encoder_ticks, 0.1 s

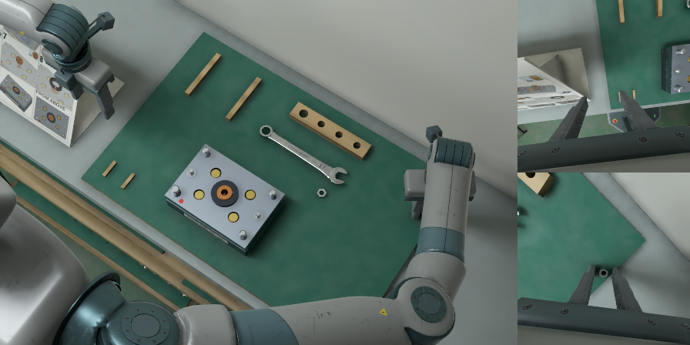R joints 60 44 -75 66 73 -75 -12, 676 -420 26, -1 0 -100, 56 -83 -1, 35. L joints 80 52 -98 130 -105 83 -100, 448 235 174, 0 1 -100, 0 -100 -1, 68. Torso joints 829. Base. Camera -10 -527 1658, 32 25 -92, 57 -82 -3
2728,2544,1190,2798,2880,1194,1909,35,2955,2637,938,3532,851,2989,912,68,829,0,0,2048

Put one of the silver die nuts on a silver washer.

2726,2542,1190,2794,2878,1197,1908,35,2955,2637,938,3532,851,2989,912,68,829,0,0,2048
